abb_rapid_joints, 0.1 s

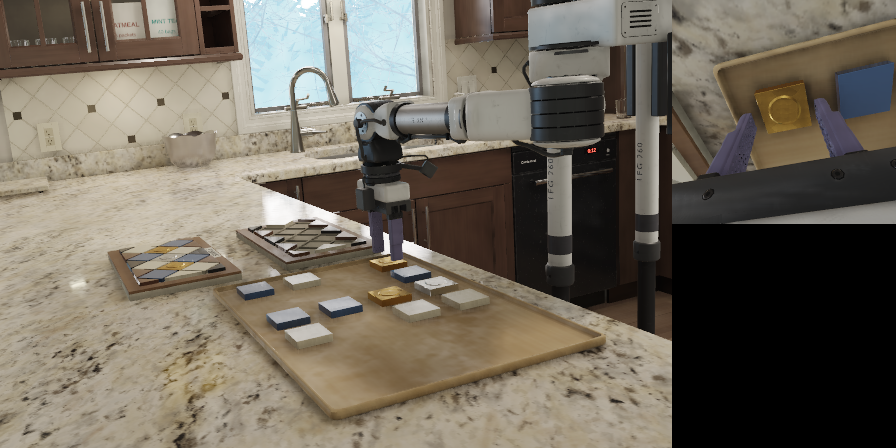R joints -49 93 90 134 88 88 100, 568 -109 37, 0 0 -100, 10 100 0, 60. Torso joints 688. Base. Camera 1201 925 348, -45 -87 -21, -88 48 -9
MoveAbsJ [-48.7,92.9,90.0,134.1,87.8,87.8,100.2], vmax, fine, tool0;
g_MoveTo 59.7;
Set_torso [687.7];
Set_base [0.0,0.0,0.0];

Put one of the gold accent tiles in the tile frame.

MoveAbsJ [-48.7,92.2,91.7,134.1,89.6,87.0,100.1], vmax, fine, tool0;
